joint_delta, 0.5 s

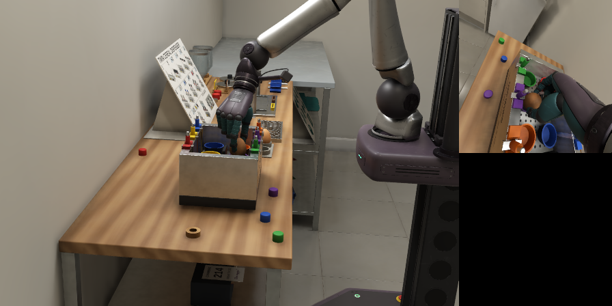R joints -30 22 -22 107 59 47 -99, 478 195 122, 0 0 -100, 34 94 0, 20, tips 15 23 124, 15 71 125, 6 44 65, -10 42 58, -21 41 52. Torso joints 584. Base. Camera 375 1628 593, 8 -94 -33, -99 -10 3

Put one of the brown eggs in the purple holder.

R509516510507521487473485t501507499i500494498m500500500r500500500l501500500 B500500500
